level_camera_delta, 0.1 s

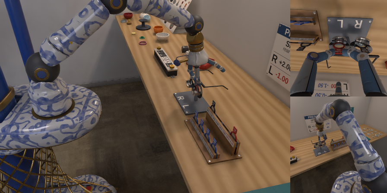R 226 538 949, 18 98 1, 27 -6 96, 81, tips 0 -18 147, 14 9 146, -96 55 128. Camera 680, -1 55 84, 100 2 0

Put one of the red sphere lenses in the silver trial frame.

R500508500500500500485t500507497i494491495m499501499
